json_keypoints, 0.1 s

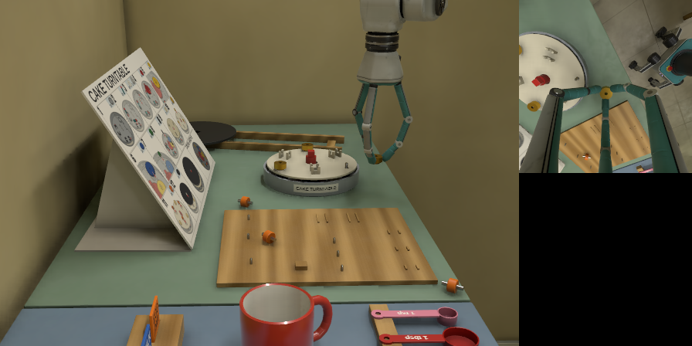R 373 -465 81, 0 1 -100, -13 99 1, 20, tips 0 -16 199, 15 8 199, -14 8 199. Base. Camera 1000 473 459, -35 -87 -35, -92 38 -1
{"arm": {"points": [373.4, -466.0, 201.1, 376.0, -485.0, 81.0, 370.7, -445.6, 81.2], "thumb": [0.0, -15.7, 198.8], "index": [14.6, 8.3, 199.3], "middle": [-14.1, 8.1, 199.5]}, "base": [0.0, 0.0, 0.000]}

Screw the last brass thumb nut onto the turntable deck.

{"arm": {"points": [381.7, -484.2, 201.6, 389.3, -493.3, 81.6, 373.0, -474.0, 81.7], "thumb": [0.0, -5.9, 195.9], "index": [0.5, 1.3, 194.4], "middle": [0.8, 0.1, 193.6]}, "base": [0.0, 0.1, 0.000]}
